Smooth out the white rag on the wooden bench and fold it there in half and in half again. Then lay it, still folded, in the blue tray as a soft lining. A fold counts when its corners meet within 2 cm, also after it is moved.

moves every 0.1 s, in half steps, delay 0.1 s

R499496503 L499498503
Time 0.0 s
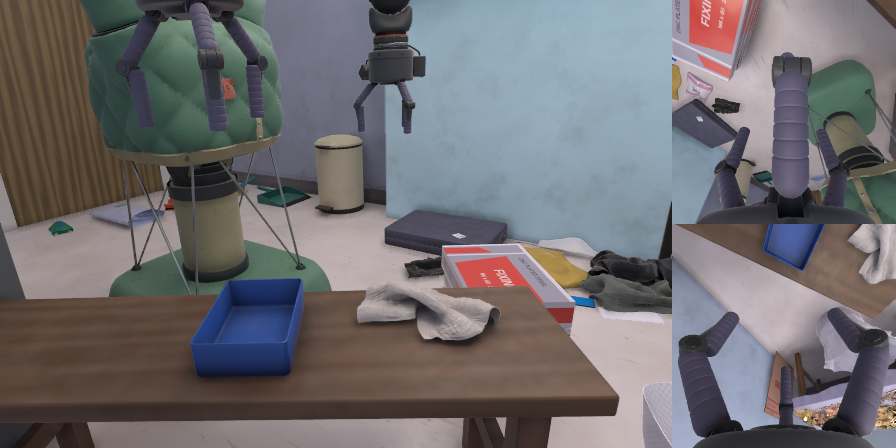C519 R471509345500600500559500581102e422390390 L524526460500600500441500419102e515389503

R501502502 L499502503
R501514502e504524499 L501516502e501522497
R501528502e504538499 L501530502e502536499
R499536503e502544499 L499536503e502544499
R499526503e502536499 L499528503e500534500
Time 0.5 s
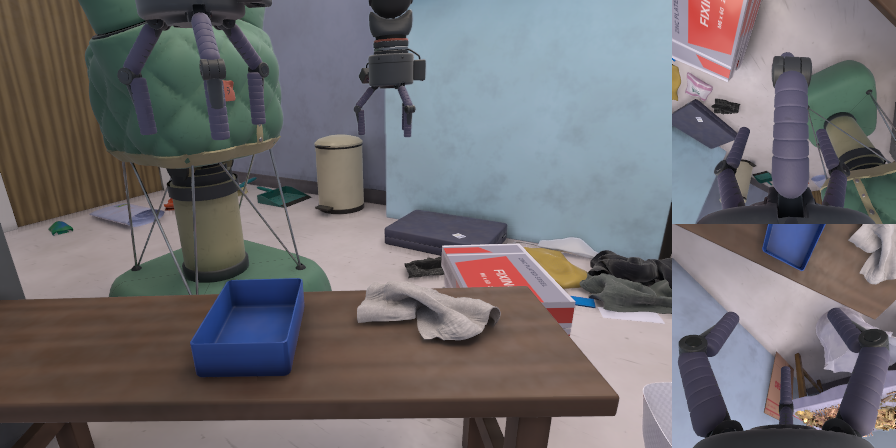C519 R471512345500600500559500581102e422394390 L524530460500600500441500419102e515394503

L500512500
hold
hold
hold
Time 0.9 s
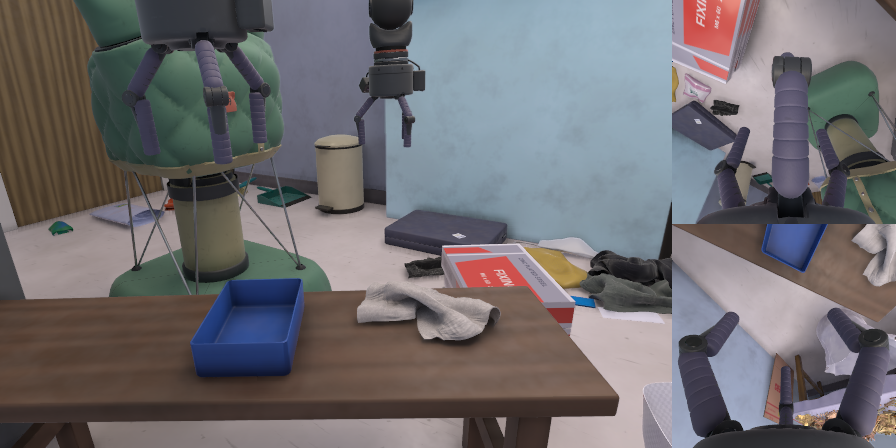C519 R471515345500600500559500581102e422396390 L524533460500600500441500419102e515396503

hold
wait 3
R509506507500486500494 L500504494500502500495
R520516512500470500483 L499510481500504500484
R540536521500442500500 L500522461500508500500
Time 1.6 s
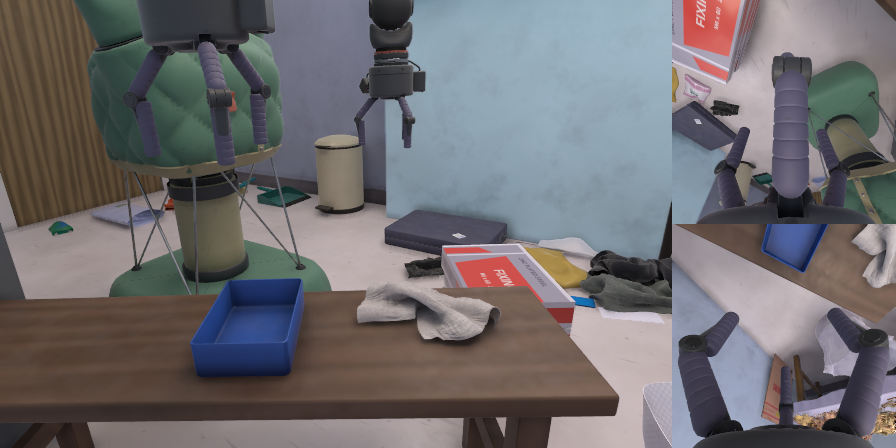C519 R471516345500600500556500583102e422397390 L524533459500600500440500420102e515396502

R556550528500420500473 L501532446500510500473
R566562537500404500500 L501540435498514501500
R573566538497396499466 L501544429497514499482
R573568540497392499500 L500544427497516499500
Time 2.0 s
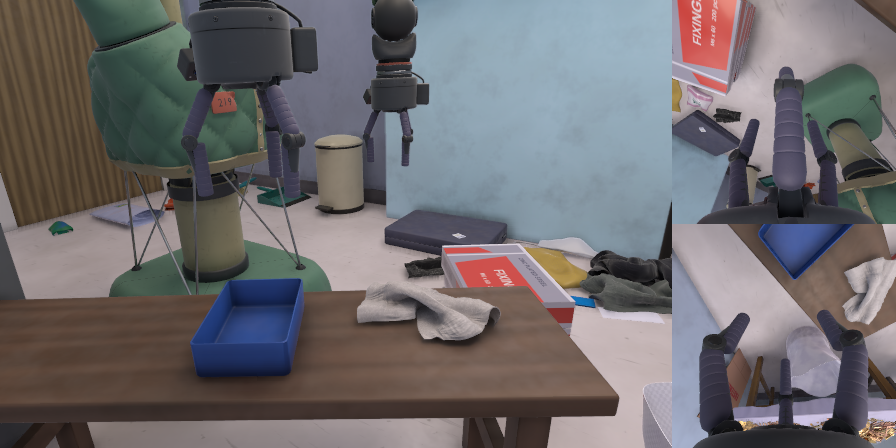C519 R482526350500600500506500600066e431406390 L525540448500600500435500424068e515404493

R575568540499390498487 L500544427499516498485
R575568540498390501500 L500546427499516498500
R575568540496390500485 L502544426497514499485
R577568539493390498500 L500544427497514499500
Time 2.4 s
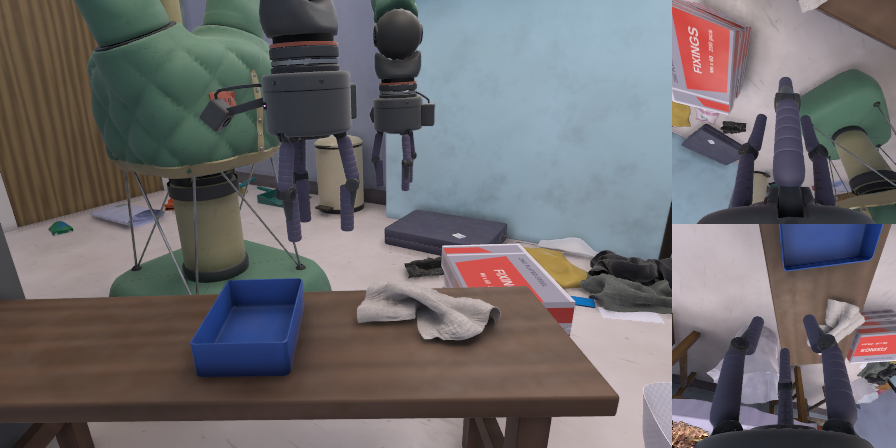C519 R495538357500600499445500584045e441417392 L525548436500600500428500431045e513415484

R576568537489390498486 L502544426495516498486
R576568537486392497500 L500544427497516497500
R575568538483392496486 L502544426495516498486
R575568538483392494500 L502544426495514498500
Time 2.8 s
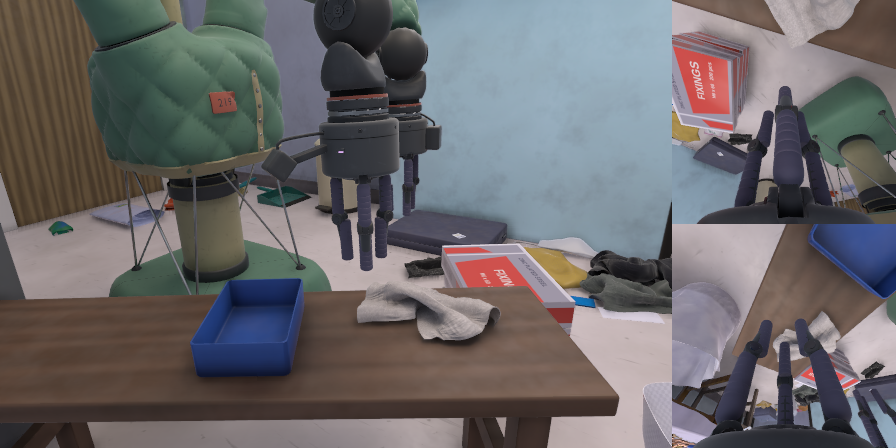C519 R508550363503600494406505535024e450428397 L525556423501600499422500437024e509426476

R576568537483392494486 L502544426494514496486
R576566537483394494500 L500544427494514496500
R571562535483398494495 L499540432494514496495
R558550529485416495500 L500532444497512497500
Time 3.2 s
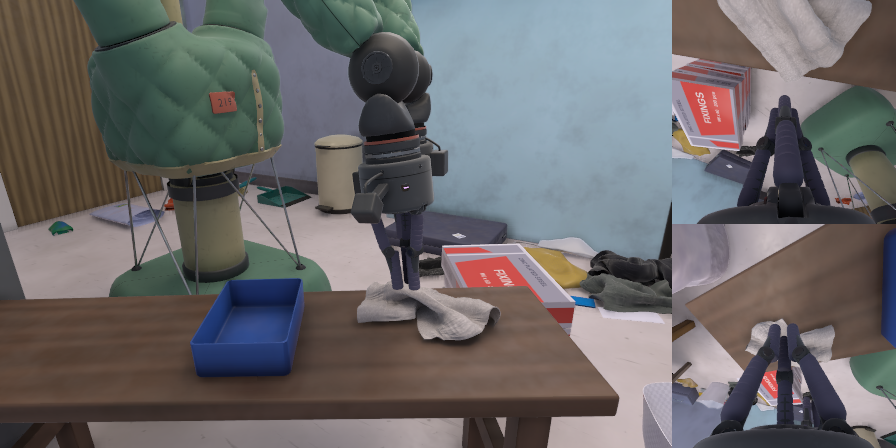C519 R519561368511599489402508481008e455437401 L525563412502600496418500443008e505436472

R543536522488438496500 L499522460497510497500
R524518512493464498500 L500512478
hold
hold
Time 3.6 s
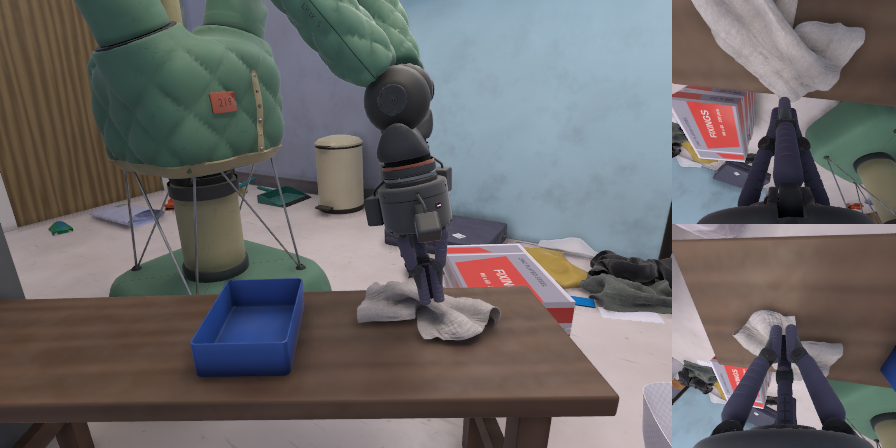C519 R526567371516598488415507447006e459447405 L525567405503600495415500448006e501446468

hold
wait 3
R499494503 L499494503
R497492503
hold
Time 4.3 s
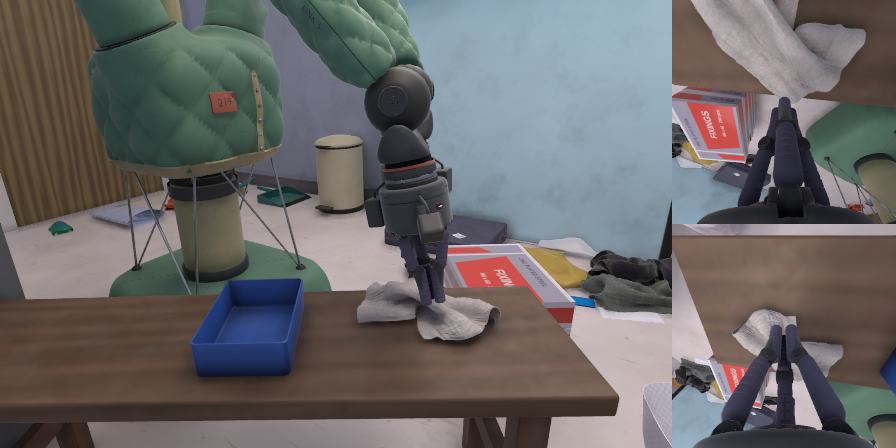C519 R526567371516598488415508447006e459446405 L525567405503600495415500448006e501445468

L501494502
R499496503
hold
hold
R500510506495500493503 L498510501495500498504
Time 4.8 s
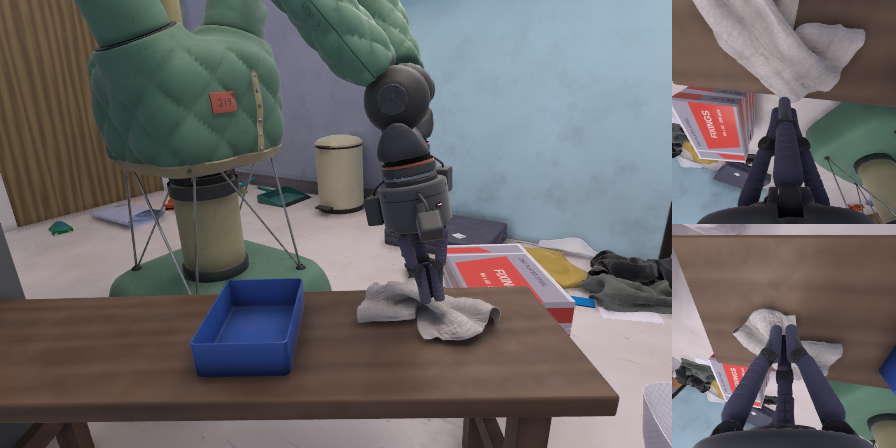C519 R526567371516598488415508447006e459446405 L526567405503600495415500448006e501445468

R500524511493500488507 L499524498489500494508
R499542515490502485500 L499542498483500489500
R501550515490502485500 L499550496480500488500
R501546513 L497548497
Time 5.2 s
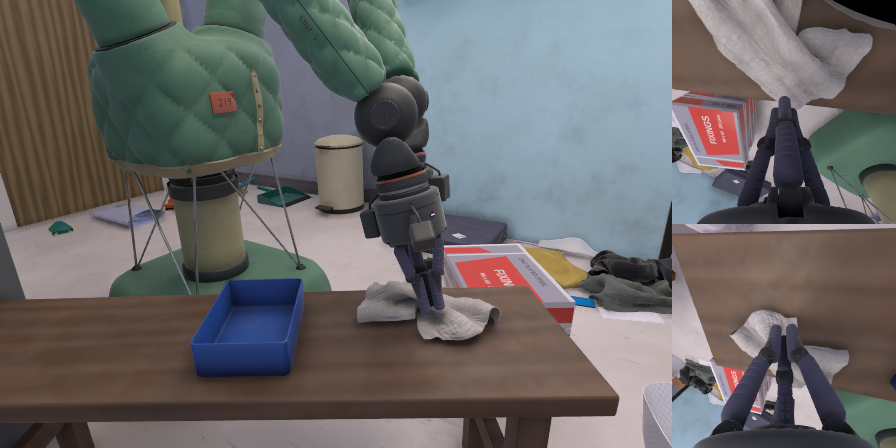C519 R526572373522596484416511447012e458447405 L526572405507599488415500448013e501447469

R501536508497500493500 L497536499
R500518504499500496500 L500520500
L503506501497500499500
R499500503
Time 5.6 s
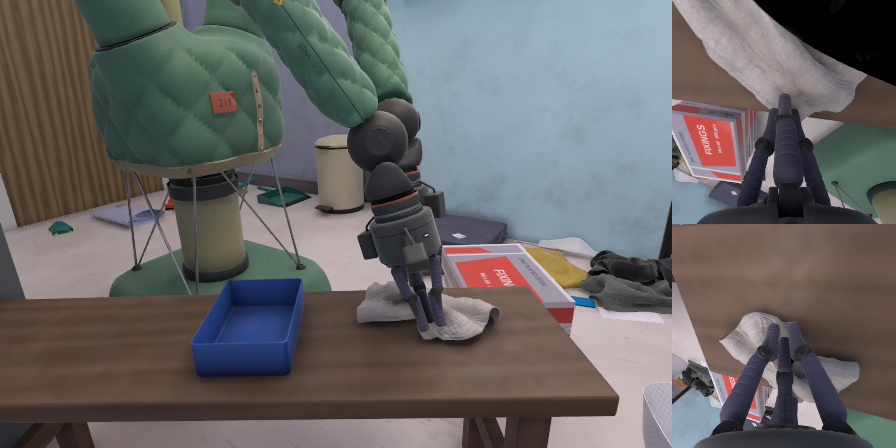C519 R527578374526595482416513447013e458454406 L526578404510598484415500448014e501453470

hold
L498496501
hold
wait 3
L498496501
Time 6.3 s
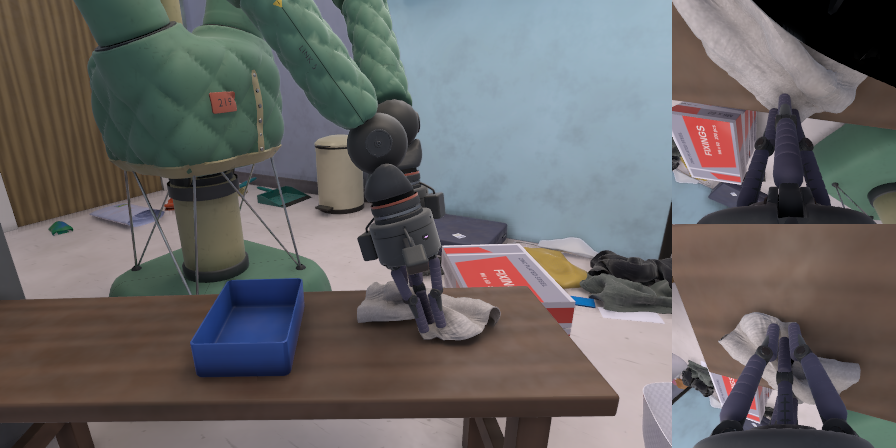C519 R527579374526595482416513447013e458454407 L525578404510598483415500448014e501453470

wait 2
R499498503 L499498503
R499500503 L499502503
R499504503 L499506503
R498508501 L499508503
R498508501 L501508502
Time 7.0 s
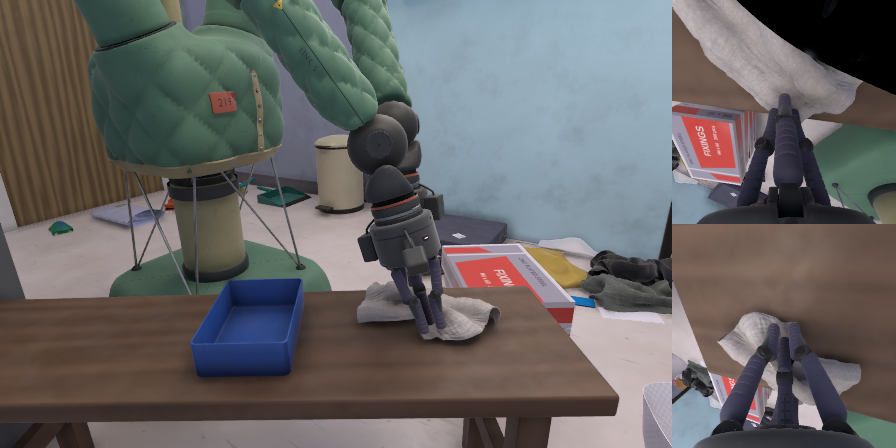C519 R527579374526595482416513447013e458455407 L525579404510598484415500448014e500454470

R498510501 L501508502
R499510503 L498510501
R499510503 L498510501
R498508501 L498510501
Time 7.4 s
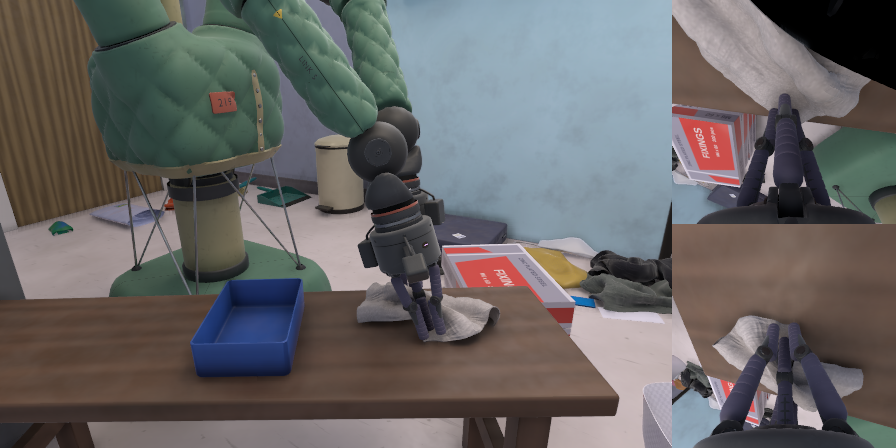C519 R527582374526595482416513447013e458457407 L525581404510598484415500448014e500456470

R499496503 L499496503
R497496503 L497494503
hold
hold
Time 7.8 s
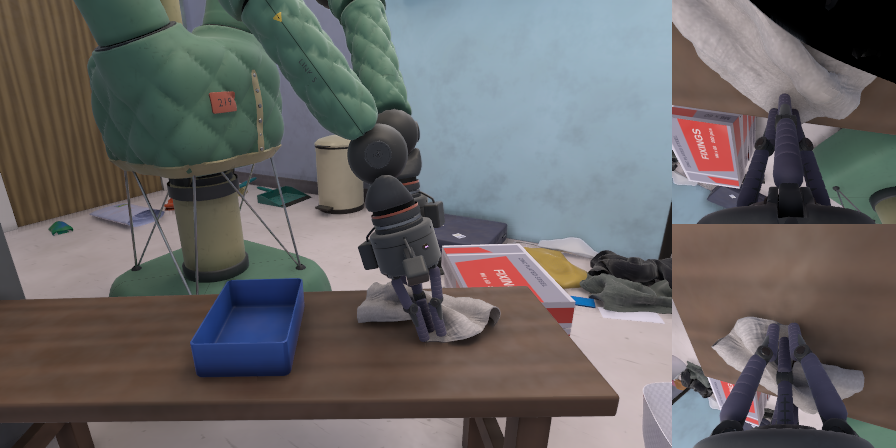C519 R527582374526595482416513447013e458458408 L525582404510598484415500448014e500457470

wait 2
L501496502
R499498503 L501498502
R498500501 L503500501
R499500496497500499500
R497500482494498496500 L501500502500502500500
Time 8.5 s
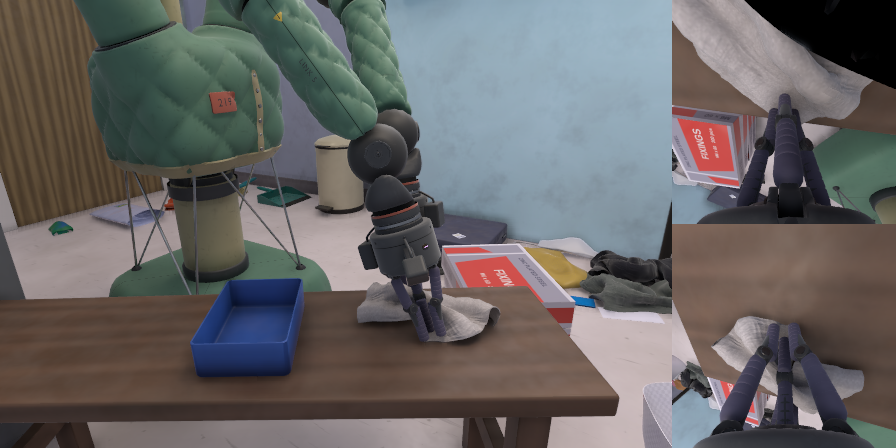C519 R527582374526595482416513447013e458458408 L525582404510598483415500448014e500457470

R495500465488498492500 L499500503500504500500
R493500449485496489500 L499500503502506499500
R492500441482496488500 L497500503502506499500
R486500437483496489500 L497500503502508499500
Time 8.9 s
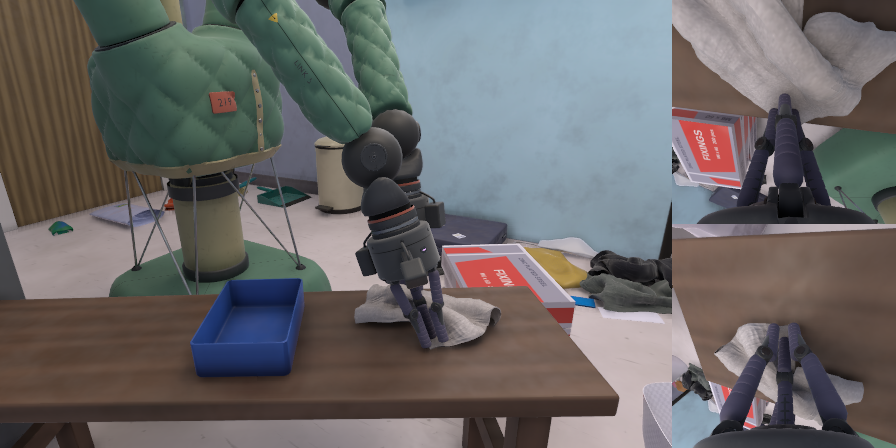C519 R526582369530593478417514446013e456459406 L526582404510598483414500449014e500457470

R477500440486496492500 L498500505502508499500
R466500445489496498500 L498500505502508499500
R457500450493496503500 L498500505502508499500
R459500460 L498500505502508499500
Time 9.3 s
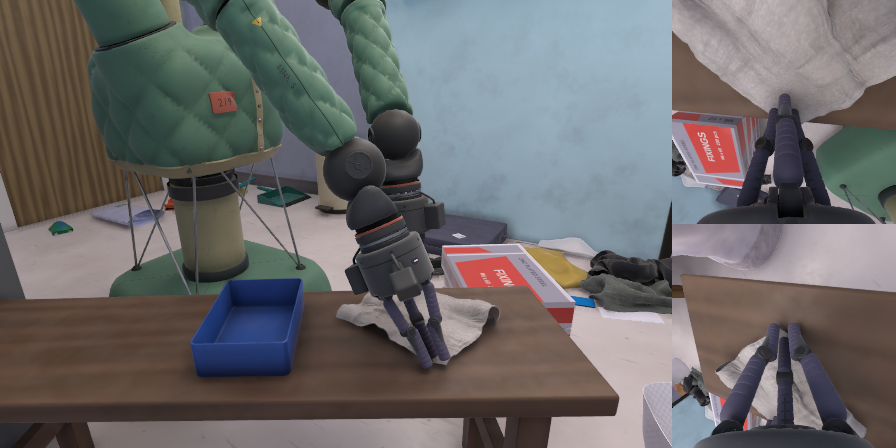C519 R524581359535589471419513443013e452461404 L526582404509598484412501453014e500458470

R465502471496498506500
R478502483
hold
hold
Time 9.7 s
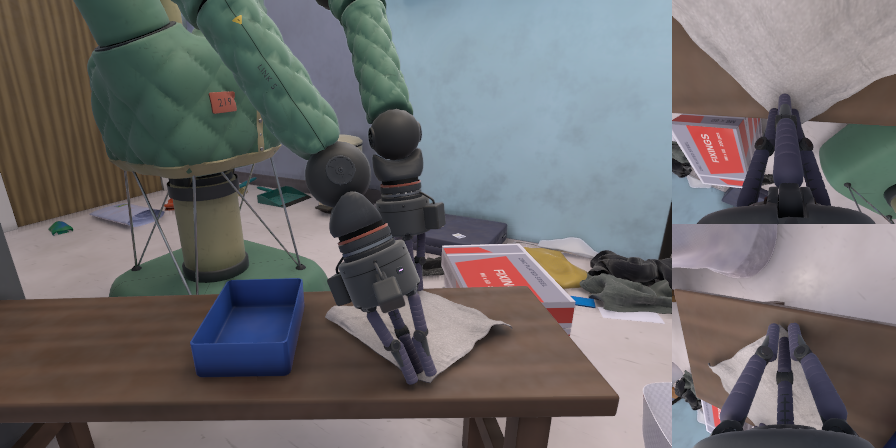C519 R519581353534589470420510441013e449461401 L526582404509598484410501456014e500458470

hold
R494502502
hold
R490502502501500502500 L499500503499502498500
R480502503505504507500 L503500501499504496500
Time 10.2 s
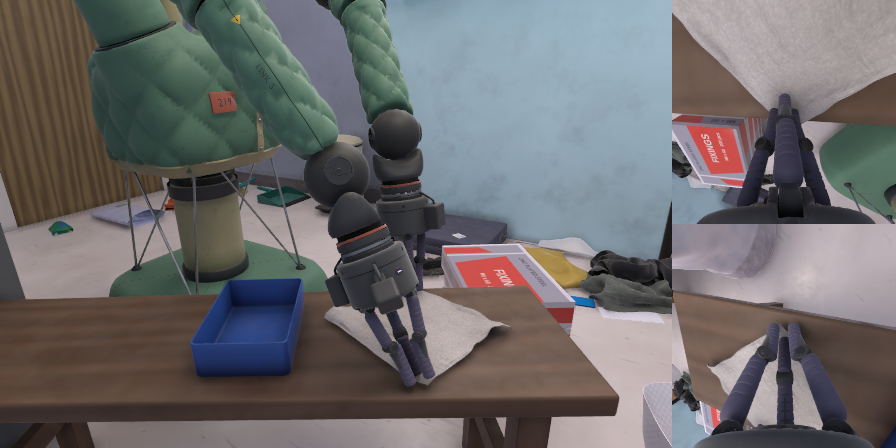C519 R518581352533589470420510441013e449461401 L526582404509598484410501456014e500458470

R465502505511508511500 L506500500496506495500
R452504508517512515500 L511500496496508495500
R442504512520514518500 L515500494493510494500
R437504514522516519500 L515500490493512492500
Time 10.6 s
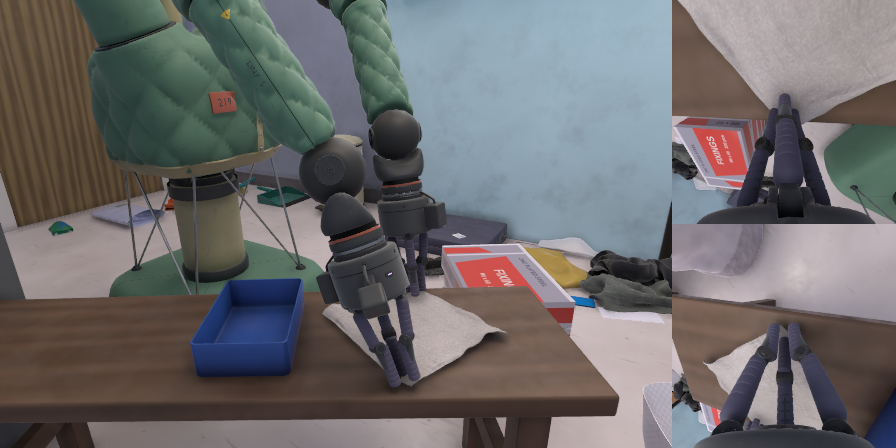C519 R513581352527593474417509446013e448459399 L527582404511598482409502459014e500457470

R436504518525516520500 L515500490490512491500
R437504520525518520500 L516500485489512489500
R438504524525518520500 L515500483489512487500
R439502526523520521500 L514500480489512487500
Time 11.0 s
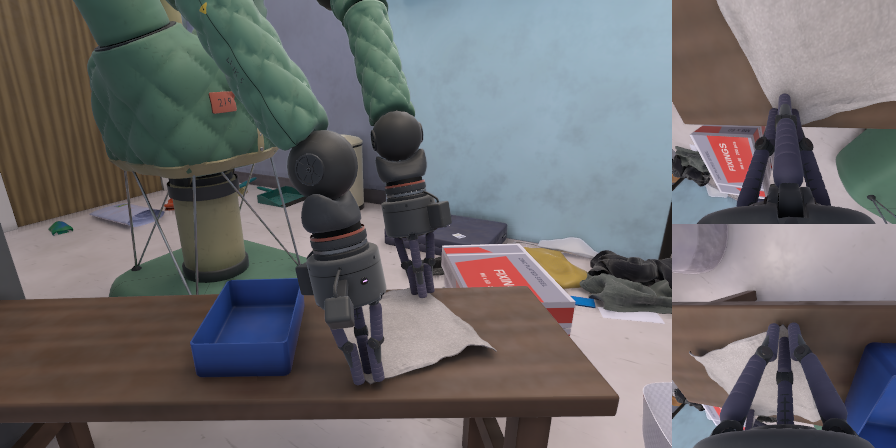C519 R503582354515598485411507455013e446456396 L530582401514596476406505465014e501458471

R444502526522518517500 L510500481489510489500
R453502522517514515500 L506500483490508491500
R468500517513510510500 L504500488493506492500
R481500512
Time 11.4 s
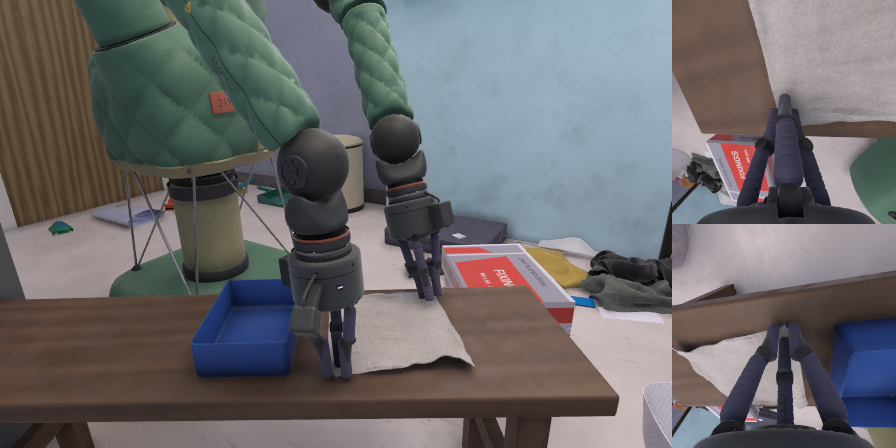C519 R494583358504600496406503465013e444455394 L532581397519593470405509471014e500459471

hold
hold
R497498503501500502500
hold
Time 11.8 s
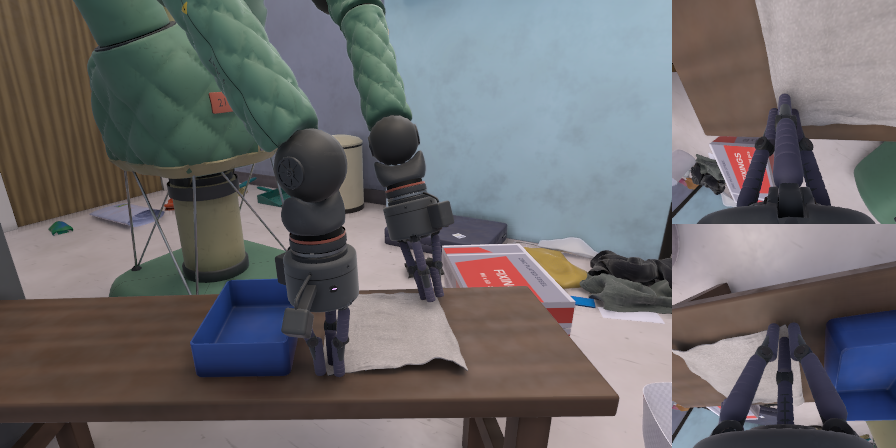C519 R493583358503600497406502466013e444456394 L532581397519593469405510471014e499459471

hold
R499490503 L497492503
R501478502 L497482503
R509462501497498497500 L489468504501498502500
R526450501492494495500 L475454503504494505500
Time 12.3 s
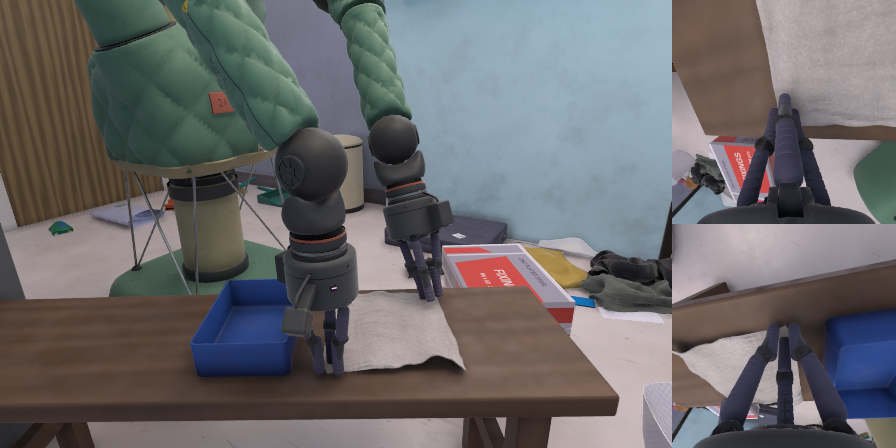C519 R493582359502600498406502466013e444455394 L531581397519593469405510471014e500458471

R555450504487486488500 L446456506513486510500
R585458508481478484500 L420464505519478516500
R604468509477472479500 L400474508525474520500
R618472510474470478500 L390478508526472524500
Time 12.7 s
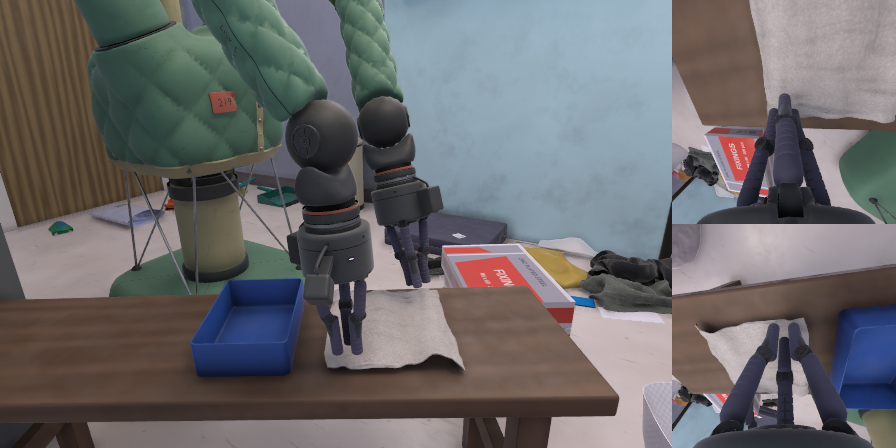C519 R501575359508599492408504460013e447448394 L525574397517595475406507465014e498450469

R619474510474468476500 L385480508527472526500
R615474509474470476500 L389482506526472524500
R593478509478476481500 L408484506522476519500
R567484508483482485500 L433486504516482513500
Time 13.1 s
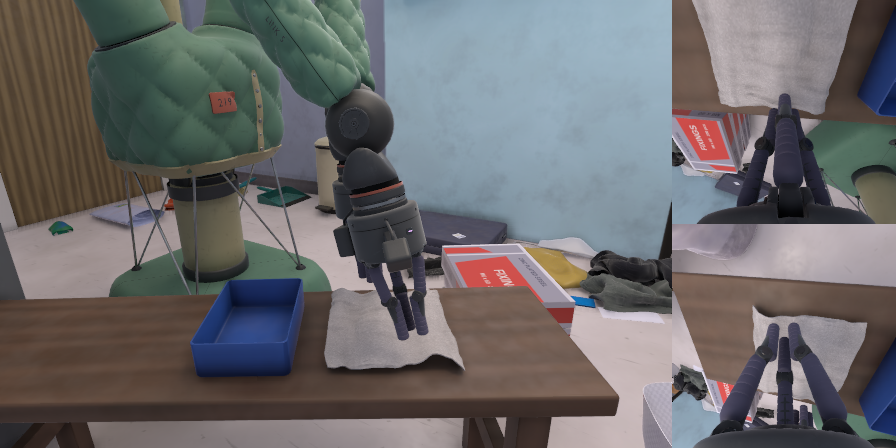C519 R522571360525594479419508442013e454449401 L504571398505600494414501449014e488447461

R539490506 L461492504510490509500
hold
hold
hold
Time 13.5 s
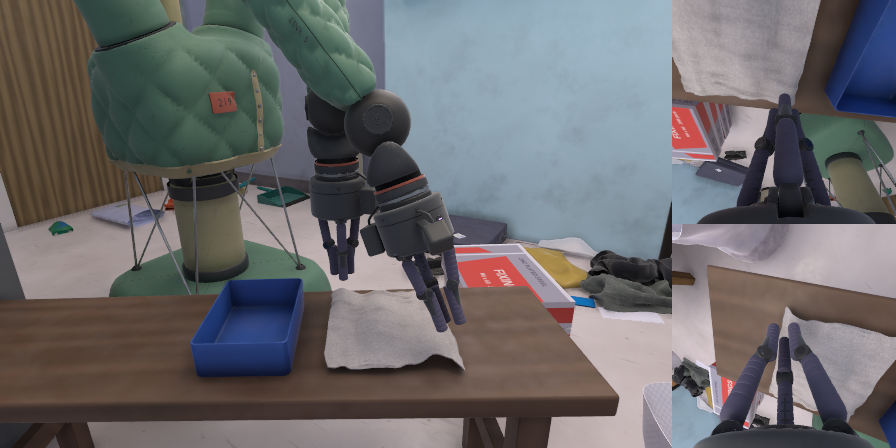C519 R529570361531592476423509437013e456450403 L498570399500600500417500444014e486447460

L499496503
hold
R499500498497500497500 L501502502494502500500
R500512494495502491500 L503512501482504498500
R499526487491504487500 L504526500472504500500
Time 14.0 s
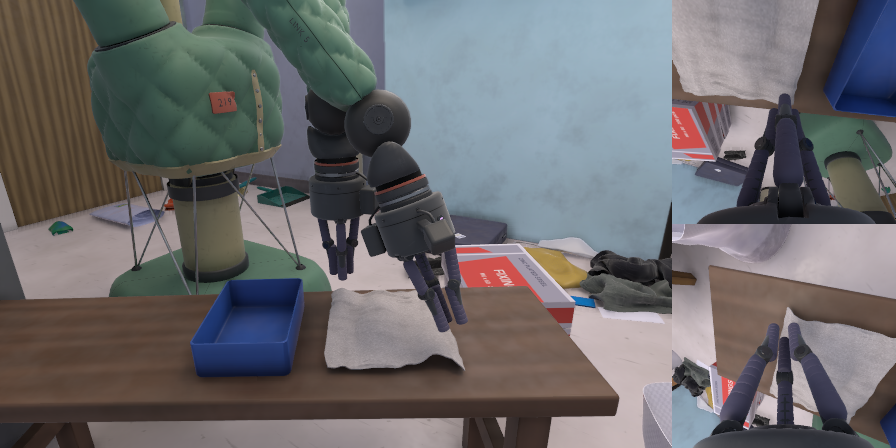C519 R529570361532591475423509436013e456451403 L498571399500600498417499445014e487446460

R499540485489506483500 L504538500466504500500
R500544489487504483500 L503544501470504501500
R500540496490502485500 L501540502480504499500
R500532500491502488500 L499534503
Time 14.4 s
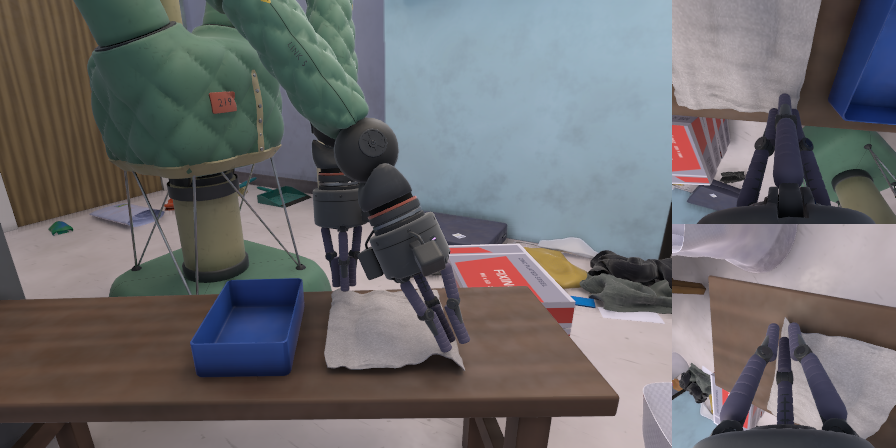C519 R530577358539587469423512438013e453461406 L498577399500598482415490448014e491449464

R498524501 L499524503
R497516503496500495500 L501516502
R499506503 L497508503
R501502502497500497500 L496502506
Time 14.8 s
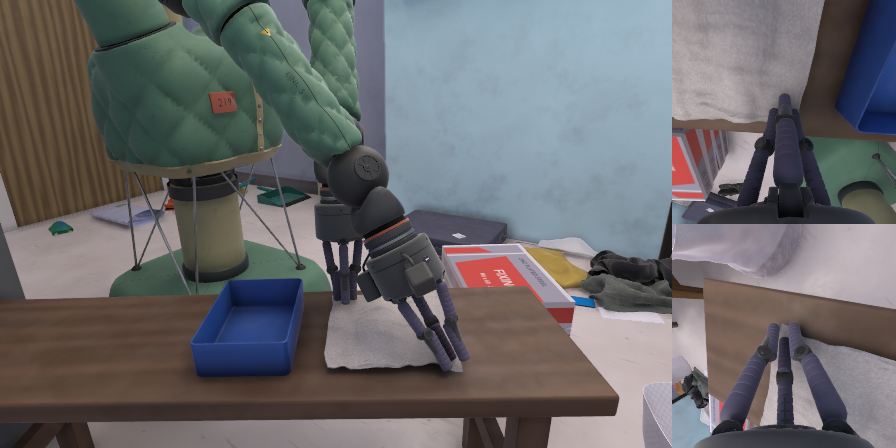C519 R530581358543584466423514438013e451467409 L498582399500598479415489449014e491453464

R500502500 L494500507
R499502503497500499500 L494500507
R499502503
hold
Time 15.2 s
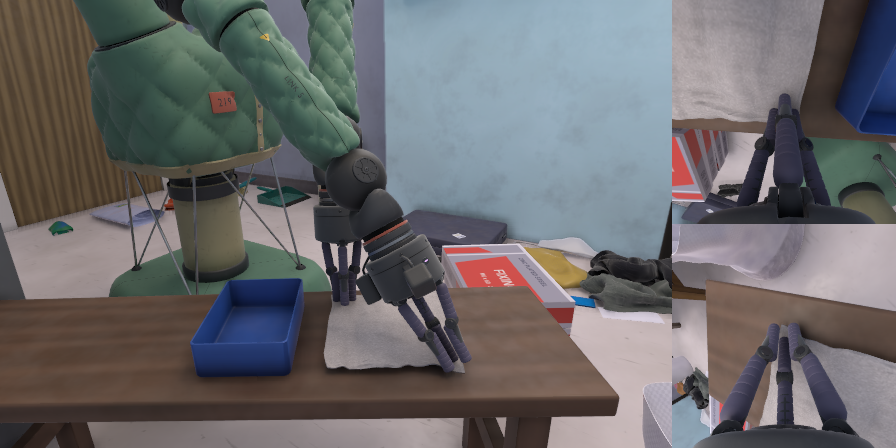C519 R530581357544583465423514437013e451468410 L498582399500598479415489449014e490453464

R497502503500500500500
hold
hold
R498494505 L498492505
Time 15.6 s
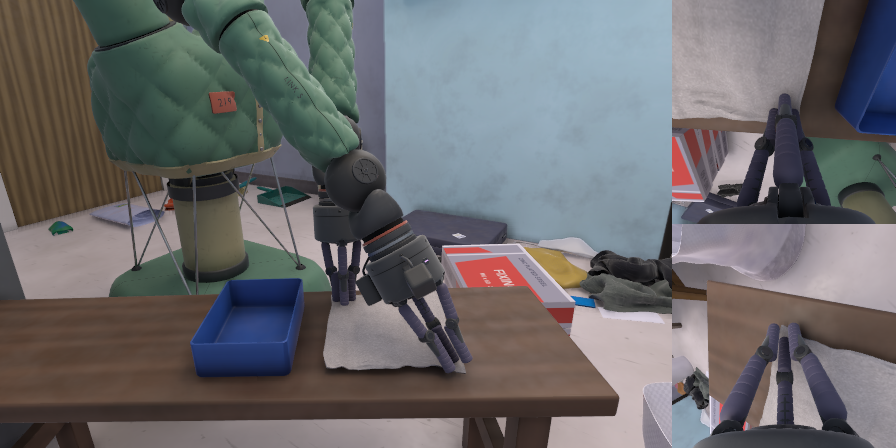C519 R530581357544582465423515437013e451468410 L498582399500598479415489449014e490453464

R496486506 L498484505
R491472505504502505500 L500468504503500501500
R482460505508504510509 L501458502506500500508
R472462506515506518500 L503460501511500500500
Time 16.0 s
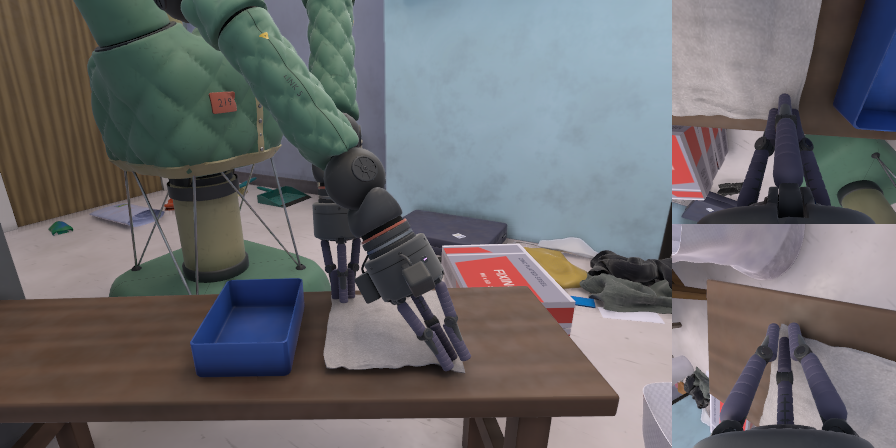C519 R530579357543583466423514438013e451463408 L498580400500598480415489449014e491449464

R461472511520508524500 L503472503515502501500
R452482514523508527500 L503480503517502500500
R443486518529510530517 L505484502517502500510
R425486522536512538500 L508486503519502499500
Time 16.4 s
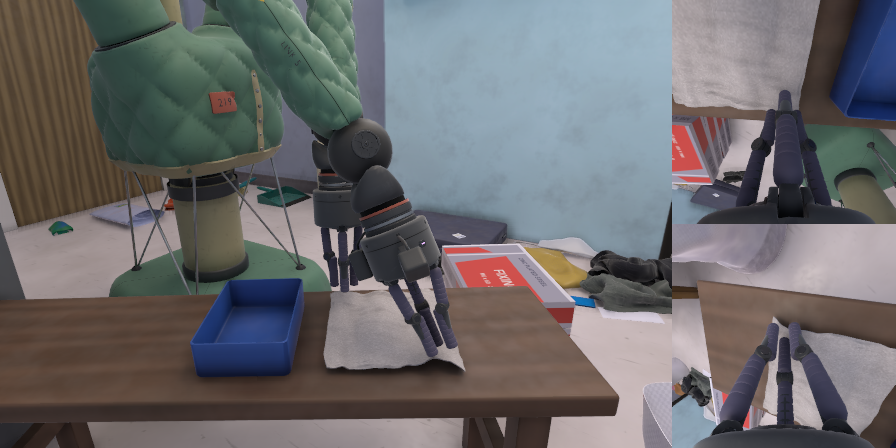C519 R523575358530592474418510443026e453453401 L498575400500599488414494449024e490447462

R409486526540512542510 L510486503522504500511
R402486529539508539500 L511486502517504500500
R406486528531506531504 L509486501511504500504
R424488521521504520500 L507488502
